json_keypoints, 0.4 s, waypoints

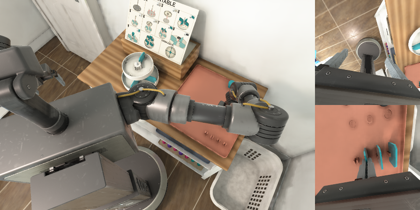R 22 -645 42, 0 0 -100, -83 -56 0, 3. L 371 110 312, 0 0 -100, 0 -100 0, 110. Base. Camera -242 -226 1003, 44 -11 -89, -35 -93 -6
{"right": {"points": [22.5, -645.1, 162.4, 31.6, -638.7, 42.3, 12.6, -651.5, 42.4]}, "left": {"points": [371.0, 109.8, 432.0, 371.1, 44.8, 312.0, 370.9, 174.8, 312.0]}, "base": [0.0, 0.0, 0.000]}

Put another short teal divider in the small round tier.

{"right": {"points": [24.4, -644.3, 185.4, 32.3, -638.7, 65.3, 15.7, -650.0, 65.4]}, "left": {"points": [371.0, 109.8, 432.0, 371.2, 44.7, 312.0, 371.0, 174.7, 312.0]}}
